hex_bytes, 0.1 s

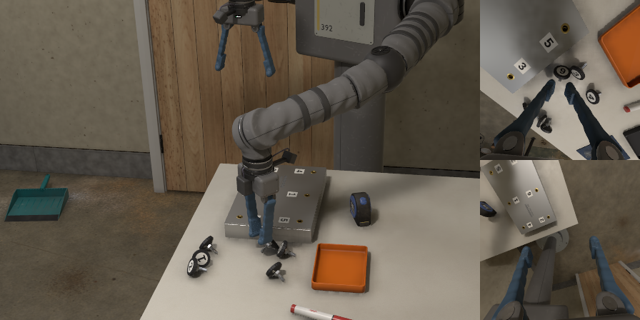R -19 682 1847, 0 100 0, -91 0 42, 124. L 3 925 1457, 0 100 0, 51 0 -86, 22. Camera 1776, -2 45 89, 100 5 0

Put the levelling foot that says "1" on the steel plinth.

8008008008008008000008017FE85B800800800D28
